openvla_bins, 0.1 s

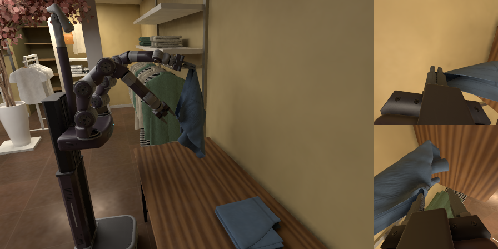R -112 -43 1406, 43 47 77, -71 70 -3, 60. L 42 -355 1354, 96 23 18, -28 91 32, 6. Base. Camera 877, -1 -93 -36

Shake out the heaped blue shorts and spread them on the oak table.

131 123 128 136 129 129 164 128 128 128 128 128 128 14 128 128 128
